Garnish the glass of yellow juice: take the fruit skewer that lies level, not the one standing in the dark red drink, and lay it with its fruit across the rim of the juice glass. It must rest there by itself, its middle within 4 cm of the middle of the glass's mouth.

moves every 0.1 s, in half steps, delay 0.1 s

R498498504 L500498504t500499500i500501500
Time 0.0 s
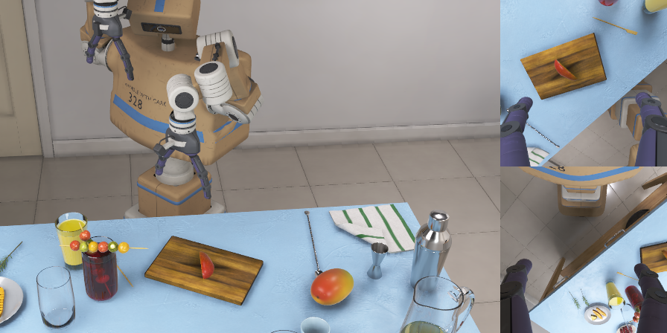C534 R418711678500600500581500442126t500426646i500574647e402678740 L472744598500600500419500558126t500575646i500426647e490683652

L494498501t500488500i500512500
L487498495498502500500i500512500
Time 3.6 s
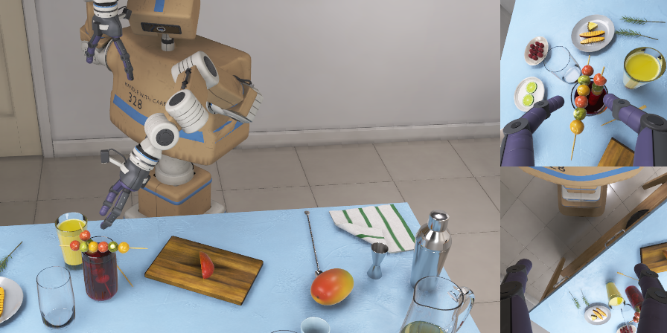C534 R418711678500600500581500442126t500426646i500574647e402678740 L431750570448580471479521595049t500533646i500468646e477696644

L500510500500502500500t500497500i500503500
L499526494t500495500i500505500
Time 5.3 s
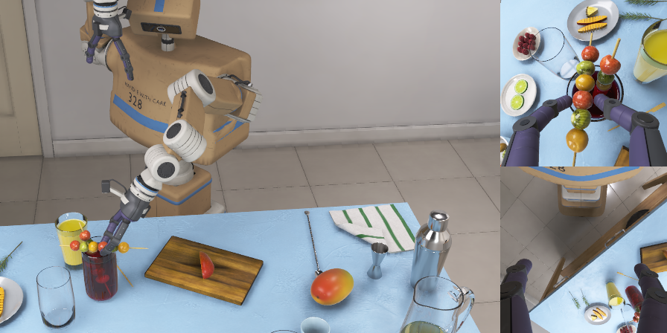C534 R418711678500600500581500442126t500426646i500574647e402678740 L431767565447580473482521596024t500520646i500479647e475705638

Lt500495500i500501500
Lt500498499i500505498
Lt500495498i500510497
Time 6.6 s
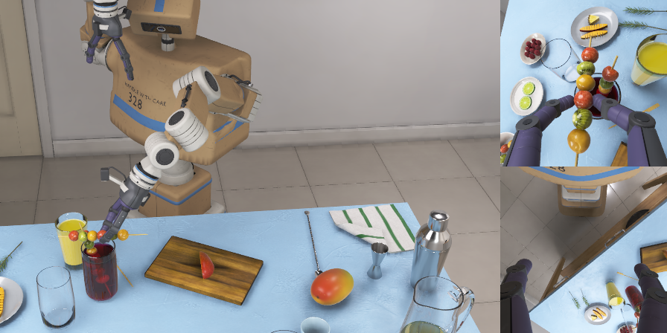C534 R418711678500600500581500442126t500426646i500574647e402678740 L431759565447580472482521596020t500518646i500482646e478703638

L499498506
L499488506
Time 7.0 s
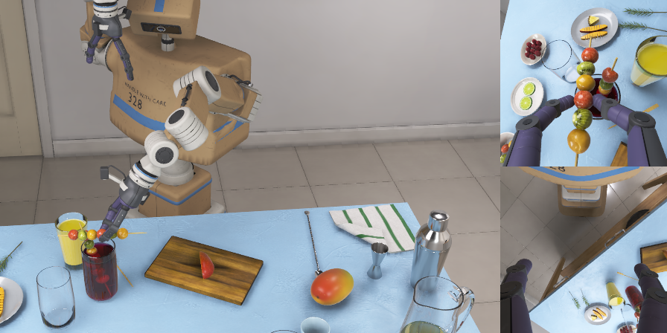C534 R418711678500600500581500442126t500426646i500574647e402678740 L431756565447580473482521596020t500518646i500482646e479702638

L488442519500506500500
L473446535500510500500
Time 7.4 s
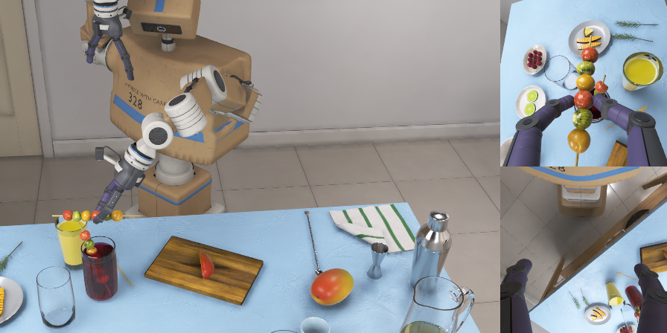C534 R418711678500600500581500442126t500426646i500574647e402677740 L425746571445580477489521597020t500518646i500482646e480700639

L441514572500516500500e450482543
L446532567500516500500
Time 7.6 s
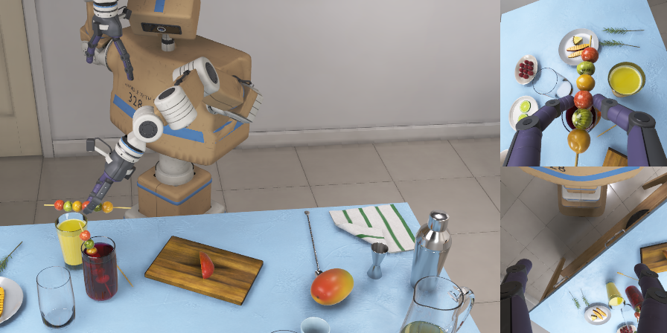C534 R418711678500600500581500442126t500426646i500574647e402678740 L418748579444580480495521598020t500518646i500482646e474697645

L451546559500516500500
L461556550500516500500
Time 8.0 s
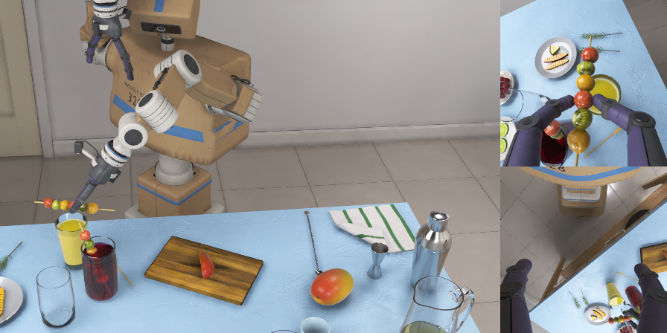C534 R418711678500600500581500442126t500426646i500574647e402678739 L409760589442580486506521598020t500518646i500482646e464700651

L493540513500504500500
L499524508
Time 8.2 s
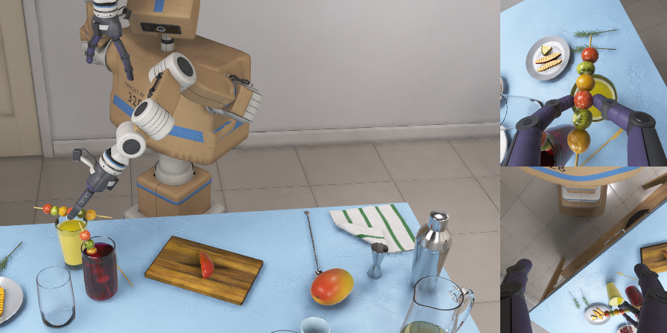C534 R418711678500600500581500442126t500426646i500574647e402678740 L408765590441580487508521597020t500518646i500482646e462701651

L500510504
hold
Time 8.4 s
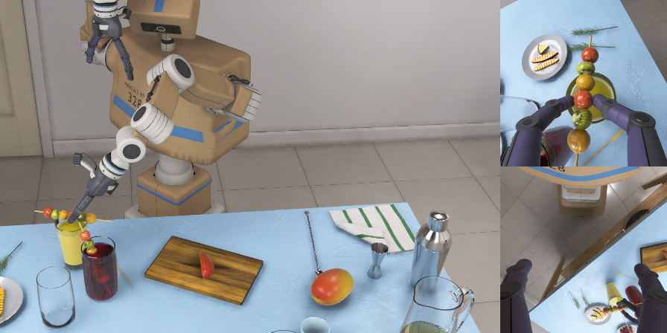C534 R418711678500600500581500442126t500426646i500574647e402678740 L408767591441580487508521597020t500518646i500482646e461702651

hold
hold
L500498504
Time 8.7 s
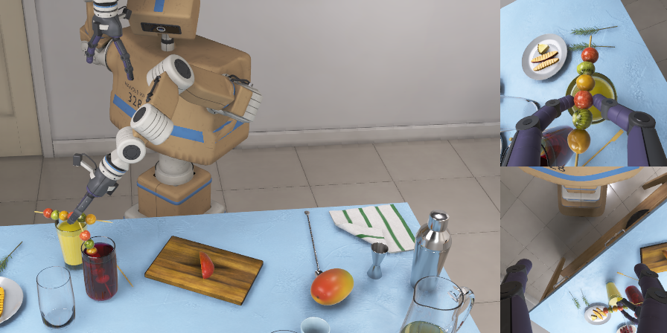C534 R418711678500600500581500442126t500426646i500574647e402678740 L408767590442580487508521597020t500518646i500482646e461702651

L502502502
L504506502
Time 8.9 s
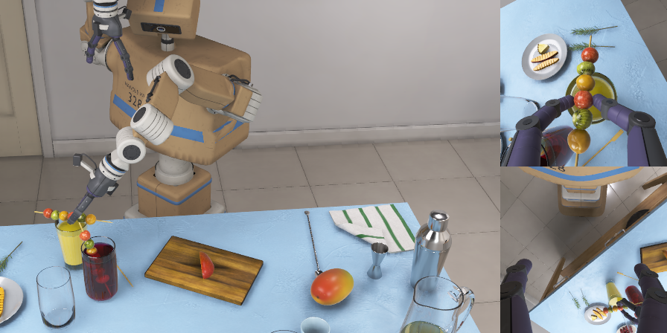C534 R418711678500600500581500442126t500426646i500574647e402678740 L408767590442580487508521597020t500518646i500482646e461702651

L504506502
L500504504
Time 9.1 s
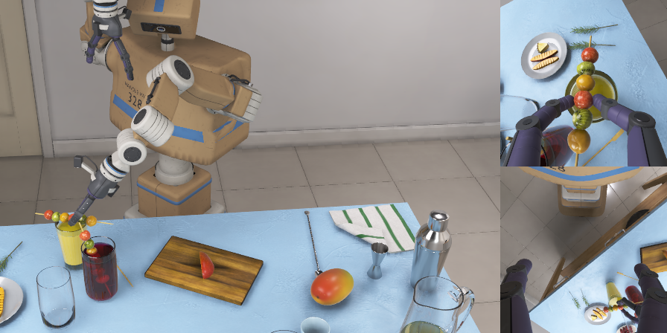C534 R418711678500600500581500442126t500426646i500574647e402678740 L409768590441580487508521597020t500518646i500482646e461703651

L500502504
L500500504
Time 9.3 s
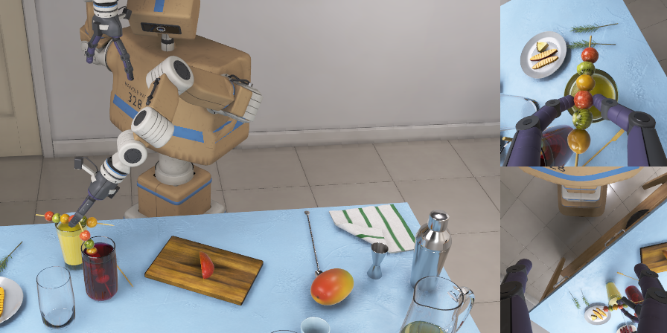C534 R418711678500600500581500442126t500426646i500574647e402678740 L409769590442580487508521597020t500518646i500482646e461703651

hold
hold
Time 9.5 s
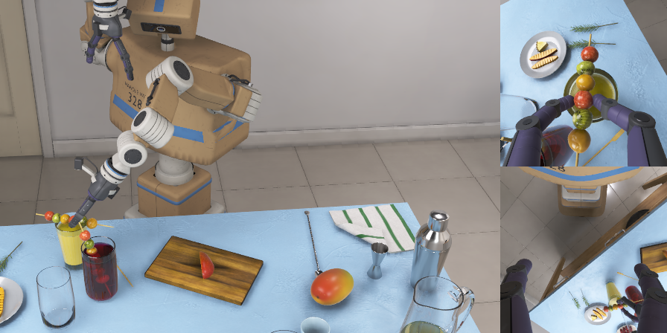C534 R418711678500600500581500442126t500426646i500574647e402678740 L409769590442580487508521597020t500518646i500482646e461703651

Lt500494498i500507498
Lt500498499i500503499
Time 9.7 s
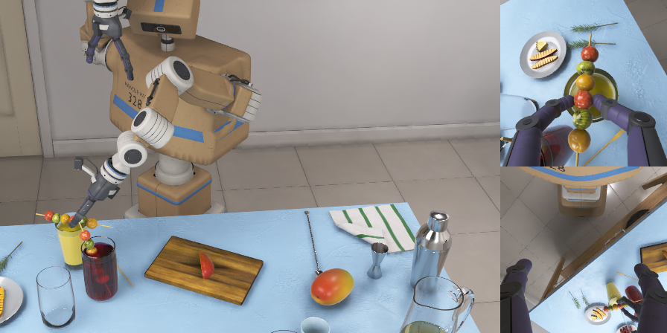C534 R418711678500600500581500442126t500426646i500574647e402678740 L409769590442580487508521597020t500518646i500482646e461703651

Lt500501500i500499500
Lt500503500i500497500
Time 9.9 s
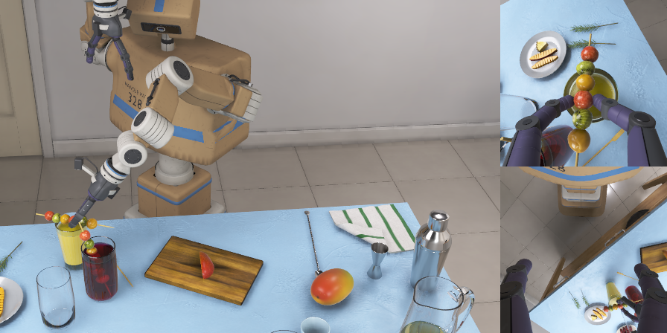C534 R418711678500600500581500442126t500426646i500574647e402678740 L409769590442580487508521597022t500519646i500481647e461703651

Lt500505500i500495500
Lt500506500i500495500
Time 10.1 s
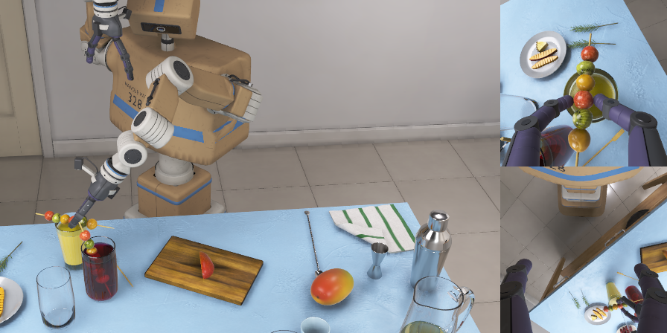C534 R418711678500600500581500442126t500426646i500574647e402678740 L409769590442580487508521597026t500522646i500478647e461703651

Lt500504500i500497500
Lt500501500
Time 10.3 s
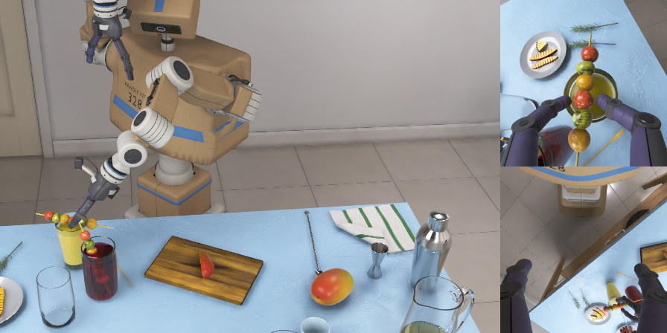C534 R418711678500600500581500442126t500426646i500574647e402678740 L409769590442580487508521597033t500525646i500476647e461703651

L500496504t500504500i500496500
L501480508t500516500i500484500
L503460514t500519500i500480500
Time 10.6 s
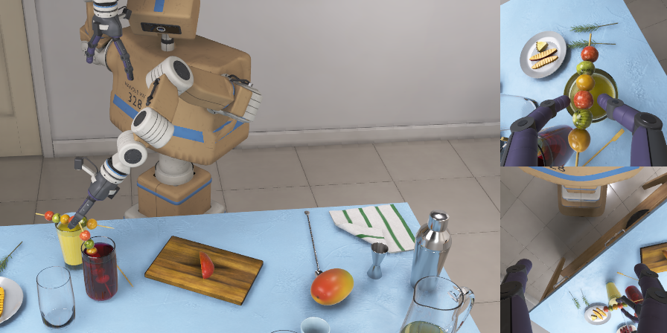C534 R418711678500600500581500442126t500426646i500574647e402678740 L409769590442580487508521597038t500528646i500473647e461702651

L508440523
L515426531e522458520
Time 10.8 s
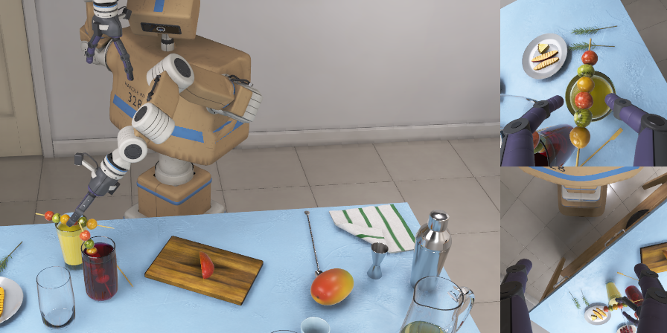C534 R418711678500600500581500442126t500426646i500574647e402678740 L409764592442580487508521597065t500542646i500460647e462699654

L528424538e531448529
L536430543e533446535
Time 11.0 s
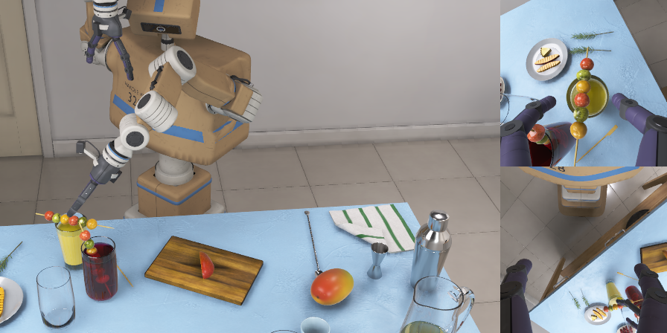C534 R418711678500600500581500442126t500426646i500574647e402678739 L412755595441580487507522597072t500545646i500456647e465693658

L536448541e527456532
L532464537e521468526
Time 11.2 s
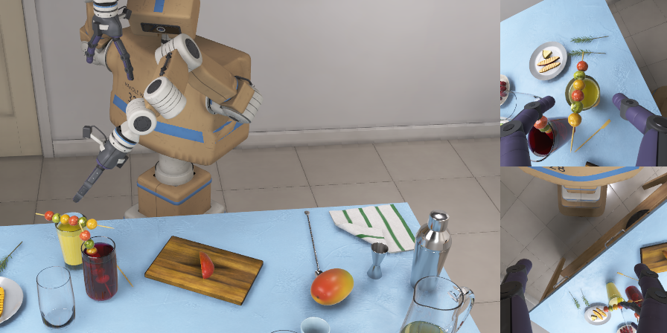C534 R418711678500600500581500442126t500426646i500574647e402678739 L416749599441580487507522597073t500545646i500455647e468687662

L518482524
L507492509
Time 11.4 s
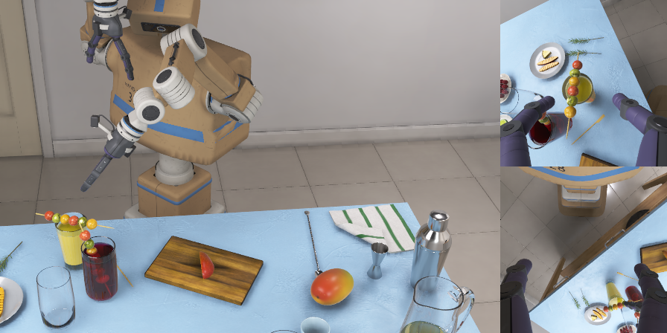C534 R418711678500600500581500442126t500426646i500574647e402678739 L419746602441580487507522597073t500545646i500455647e469685665

hold
R500498504
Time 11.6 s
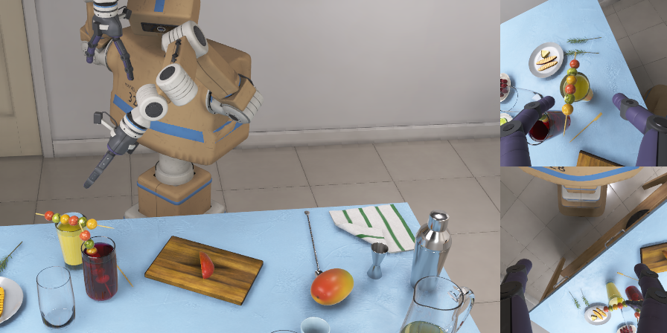C534 R418711678500600500581500442126t500426646i500574647e402678739 L419745603441580487508521597073t500545646i500455647e469685665

hold
hold
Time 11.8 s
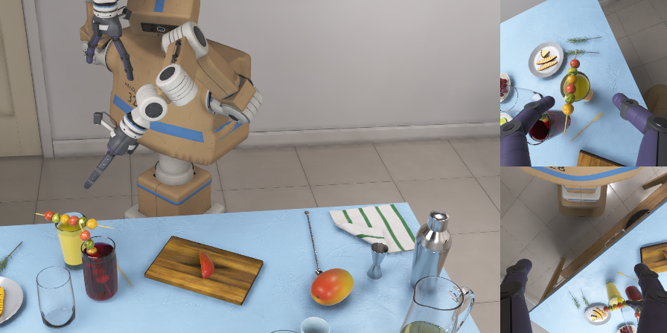C534 R418711678500600500581500442126t500426646i500574647e402678739 L419746602442580487508521597073t500545646i500455647e469685665

hold
hold
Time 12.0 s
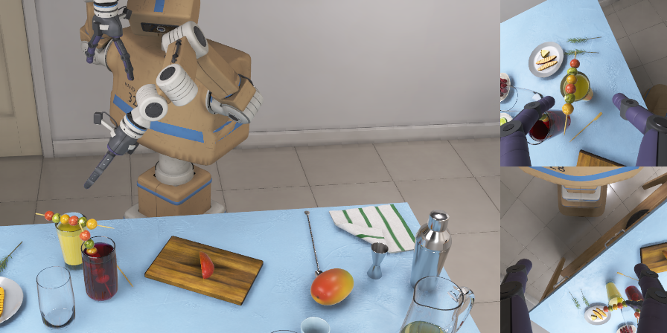C534 R418711678500600500581500442126t500426646i500574647e402678739 L419745603442580487508521597073t500545646i500455647e469685665

hold
hold
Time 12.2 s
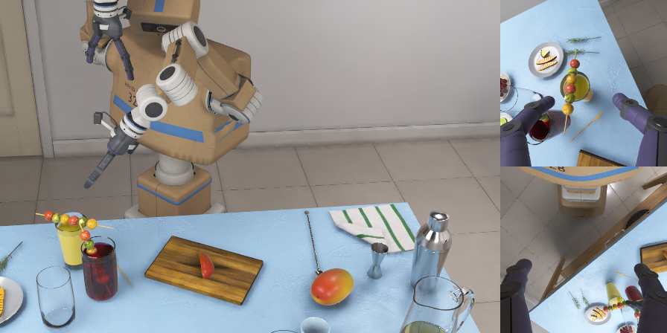C534 R418711678500600500581500442126t500426646i500574647e402678739 L419746602442580487508521597073t500545646i500455647e469685665

hold
hold
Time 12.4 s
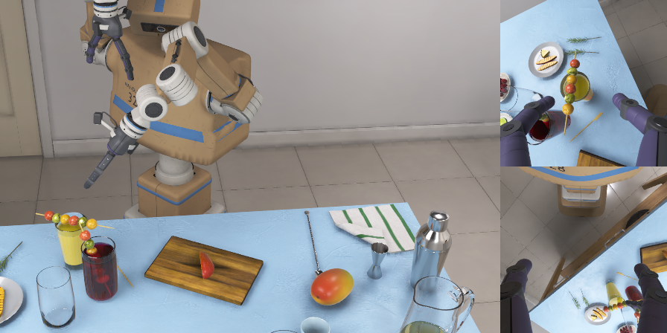C534 R418711678500600500581500442126t500426646i500574647e402678739 L419746602442580487508521597073t500545646i500455647e469685664

hold
hold
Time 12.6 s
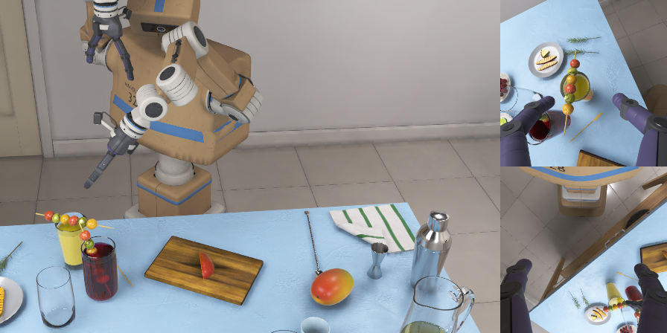C534 R418711678500600500581500442126t500426646i500574647e402678739 L419746602442580487508521597073t500545646i500455647e469685664

done
